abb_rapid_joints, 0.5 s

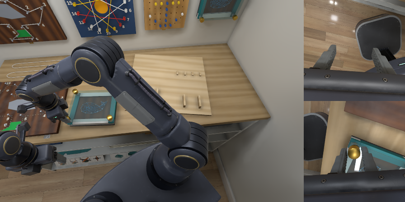R joints -35 62 0 70 -19 61 -36, 493 108 75, 0 0 -100, 99 -13 0, 29. L joints -3 8 6 131 -29 47 9, 311 201 121, 0 0 -100, -35 -94 0, 72. Torso joints 510. Base. Head -36 58. Camera 28 -39 689, 43 -31 -85, -59 -81 0
T_ROB_R: MoveAbsJ [-35.4,62.1,0.4,70.0,-18.8,61.0,-36.1], vmax, fine, tool0;
T_ROB_R: g_MoveTo 29.0;
T_ROB_L: MoveAbsJ [-3.0,8.4,6.0,131.2,-28.8,47.4,9.4], vmax, fine, tool0;
T_ROB_L: g_MoveTo 72.3;
Set_torso [510.2];
Set_base [0.0,0.0,0.0];
Set_head [-35.9,58.2];

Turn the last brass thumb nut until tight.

T_ROB_R: MoveAbsJ [-28.3,63.2,13.4,69.5,-31.5,64.4,-91.8], vmax, fine, tool0;
T_ROB_L: MoveAbsJ [-3.0,8.5,6.0,131.2,-28.8,47.3,9.5], vmax, fine, tool0;
Set_head [-35.8,58.1];
